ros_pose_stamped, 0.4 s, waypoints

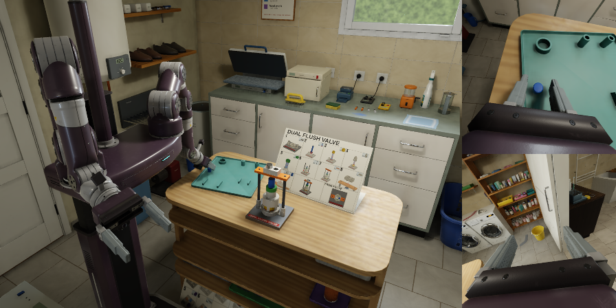R 446 -332 1277, 94 -16 -31, -20 -98 -10, 94. L -33 596 868, 5 72 -69, 100 -7 0, 44. Base. Camera 874 -706 1746, -45 77 -45, 86 50 -1
right_pose: {position: {x: 0.4464, y: -0.3320, z: 1.2773}, orientation: {x: 0.801, y: -0.109, z: 0.588, w: 0.021}}
right_gripper: {position: 0.0940}
left_pose: {position: {x: -0.0327, y: 0.5960, z: 0.8685}, orientation: {x: -0.673, y: -0.626, z: -0.287, w: 0.270}}
left_gripper: {position: 0.0442}
base: {forward: 0.0000, left: 0.0000, turn_left: 0.000}

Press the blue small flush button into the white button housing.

right_pose: {position: {x: 0.4464, y: -0.3317, z: 1.2774}, orientation: {x: 0.802, y: -0.110, z: 0.587, w: 0.020}}
left_pose: {position: {x: -0.0321, y: 0.5957, z: 0.8686}, orientation: {x: -0.673, y: -0.626, z: -0.287, w: 0.270}}
left_gripper: {position: 0.0042}
base: {forward: 0.0001, left: 0.0000, turn_left: 0.000}
